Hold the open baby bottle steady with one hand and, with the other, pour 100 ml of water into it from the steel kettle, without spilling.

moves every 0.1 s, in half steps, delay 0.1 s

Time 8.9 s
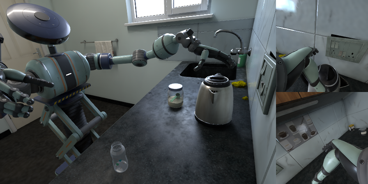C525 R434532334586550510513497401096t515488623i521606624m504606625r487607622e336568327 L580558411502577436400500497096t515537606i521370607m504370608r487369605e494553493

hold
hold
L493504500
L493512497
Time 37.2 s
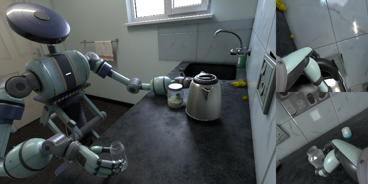C525 R468607345579547539545500411045t515515625i521575626m504575626r488572622e341615351 L581580429497466406401491507059t521530614i522454582m506458572r490462565e479604502

Lt497499501i500501498r500500493
Lt498496503i500502497
Li500502496r501500493
Lt499498501
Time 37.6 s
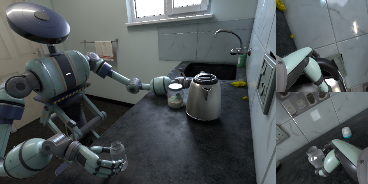C525 R468607345579547539545500411045t515515625i521575626m504575626r488572622e341615351 L581580429497466406401491506053t520525618i522455580m506458571r490463563e479604502

Lt498503498m500500494r501500493
Lt497503498
hold
hold
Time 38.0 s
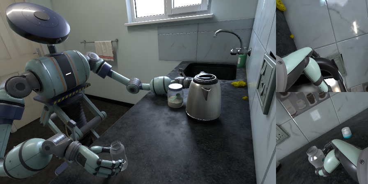C525 R468607345579547539545500411045t515515625i521575626m504575626r488572622e341615351 L581580429497467406401491506056t520527616i522455580m506458571r490463563e479604502

hold
hold
hold
hold
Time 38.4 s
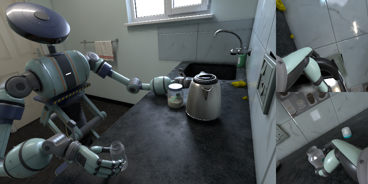C525 R468607345579547539545500411045t515515625i521575626m504575626r488572622e341615351 L581580429497467406401491506056t520528616i522455580m506458570r490463563e479604502

hold
hold
hold
hold
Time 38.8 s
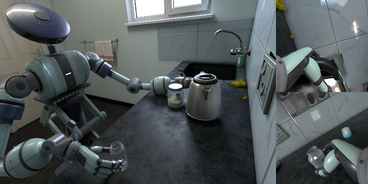C525 R468607345579547539545500411045t515515625i521575626m504575626r488572622e341615351 L581580429497467406401491506056t520528616i522455580m506458570r490463563e479604502

hold
hold
L499494510
L499486510
